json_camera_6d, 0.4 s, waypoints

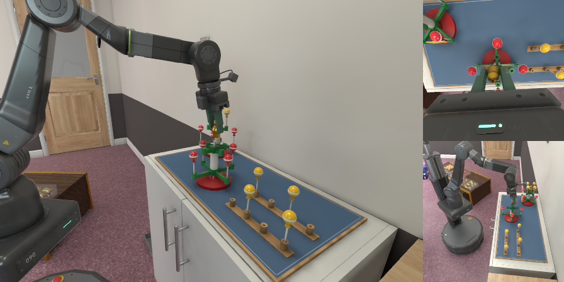R 16 -42 703, 16 89 42, 56 27 -78, 29. Base. Camera 378, 2 -95 -32
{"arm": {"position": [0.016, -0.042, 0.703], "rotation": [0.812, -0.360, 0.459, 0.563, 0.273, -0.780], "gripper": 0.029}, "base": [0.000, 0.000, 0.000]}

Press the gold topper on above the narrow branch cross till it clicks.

{"arm": {"position": [0.014, -0.037, 0.699], "rotation": [0.811, -0.361, 0.461, 0.564, 0.272, -0.780], "gripper": 0.000}, "base": [0.000, 0.000, 0.000]}
